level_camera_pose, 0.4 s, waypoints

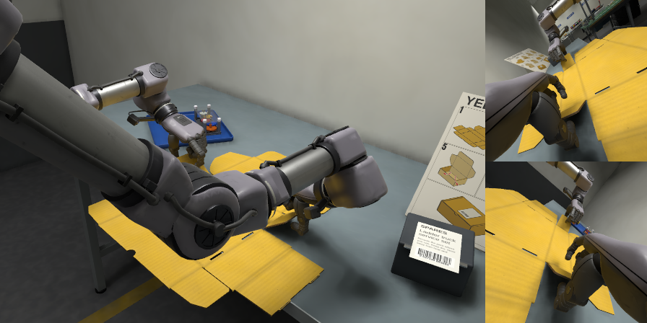R 105 490 676, -16 96 22, -56 -27 78, 29, tips 15 16 108, 24 77 110, 5 44 74, -11 40 66, -27 38 60. L -114 490 887, 22 96 -15, -80 27 54, 29, tips 16 -16 108, 24 -77 110, 5 -44 75, -11 -40 67, -27 -37 59. Base. Camera 1317, 2 47 88, 100 -4 0
R526622419484596522444473578029t500500500i500500500m500500500r500500500l500500500 L472622472522596485420527554029t500500500i500500500m500500500r500500500l500500500 B500500500

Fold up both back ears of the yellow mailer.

R522618424484596523445472579029t500501501 L477618468524596485420528552029
